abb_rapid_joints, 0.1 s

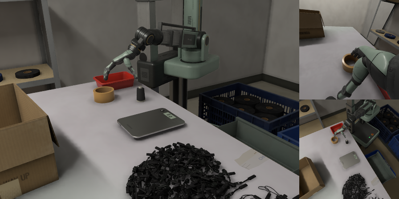R joints 83 102 70 70 -23 -63 72, 82 -675 861, 26 -35 -90, -80 -60 0, 96, tips 15 -25 116, 21 117 117, 4 117 119, -12 118 115. Torso joints 419. Camera 1013 -1543 1269, -61 70 -38, 76 65 -3
MoveAbsJ [83.4,101.5,70.1,70.1,-22.8,-63.3,72.2], vmax, fine, tool0;
g_MoveTo 96.0;
Set_thumb [15.1,-25.1,115.6];
Set_index [21.1,117.1,117.3];
Set_middle [3.6,117.5,118.6];
Set_ring [-12.2,118.3,114.5];
Set_torso [419.4];

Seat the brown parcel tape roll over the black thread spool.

MoveAbsJ [89.2,100.9,77.6,77.6,-17.2,-60.0,62.9], vmax, fine, tool0;
Set_thumb [15.1,-24.1,115.6];
Set_index [21.1,116.1,117.3];
Set_middle [4.6,117.5,118.6];
Set_ring [-12.3,119.0,115.0];
